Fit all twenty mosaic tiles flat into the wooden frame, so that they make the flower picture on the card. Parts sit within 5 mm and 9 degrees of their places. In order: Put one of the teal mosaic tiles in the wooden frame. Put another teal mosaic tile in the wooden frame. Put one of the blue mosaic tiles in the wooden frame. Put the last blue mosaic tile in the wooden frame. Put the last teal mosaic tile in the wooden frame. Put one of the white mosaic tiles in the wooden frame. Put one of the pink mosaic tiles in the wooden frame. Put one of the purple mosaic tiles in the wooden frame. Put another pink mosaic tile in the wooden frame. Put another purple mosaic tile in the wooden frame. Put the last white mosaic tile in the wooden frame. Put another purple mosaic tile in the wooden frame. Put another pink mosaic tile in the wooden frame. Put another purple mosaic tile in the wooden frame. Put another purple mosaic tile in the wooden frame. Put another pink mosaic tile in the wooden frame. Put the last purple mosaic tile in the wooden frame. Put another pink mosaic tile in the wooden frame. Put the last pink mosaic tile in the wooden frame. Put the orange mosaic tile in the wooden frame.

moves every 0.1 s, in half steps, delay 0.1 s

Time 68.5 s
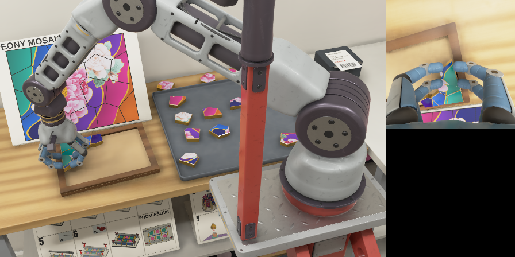C539 R409717483500600500400500491016t518480630i518512630m482520630r482477631e474589459

R500510500
R501510502
R500510500
R501508502
R502506504
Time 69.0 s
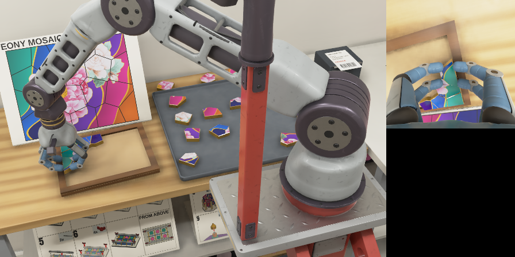C539 R409719483501600501400501492016t518480630i518512630m482520630r482477631e473591459

R502506504
R500506500
R498508501
R496506502
R496506502
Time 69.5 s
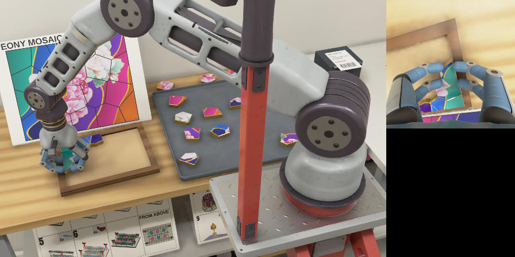C539 R409721483500600501400501492016t518480630i518512630m482520630r482477631e473592459

R500506500
hold
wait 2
Rt500501500i500496498m500496498r500506497
Rt500500501i500499500m500499500r500501500
R500500500t500499500i500501500m500501500r500499500
